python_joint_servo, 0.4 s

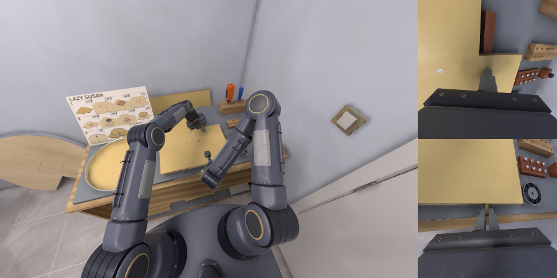R joints 3 59 29 138 -119 80 121, 376 -147 51, 57 -30 -76, 1 -93 37, 6. L joints -21 80 1 38 5 59 19, 629 -130 73, 1 -43 -90, 2 -90 43, 0. Torso joints 552. Base. Head -14 52. Camera 42 -18 739, 60 -15 -79, -24 -97 0
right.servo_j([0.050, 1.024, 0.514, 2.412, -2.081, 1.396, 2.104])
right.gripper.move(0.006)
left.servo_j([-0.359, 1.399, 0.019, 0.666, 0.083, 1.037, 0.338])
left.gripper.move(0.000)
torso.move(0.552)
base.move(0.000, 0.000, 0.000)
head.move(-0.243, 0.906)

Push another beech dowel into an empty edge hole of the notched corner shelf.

right.servo_j([0.051, 1.016, 0.518, 2.411, -2.076, 1.393, 2.097])
right.gripper.move(0.022)
left.servo_j([-0.354, 1.429, 0.015, 0.649, 0.079, 1.029, 0.335])
torso.move(0.551)
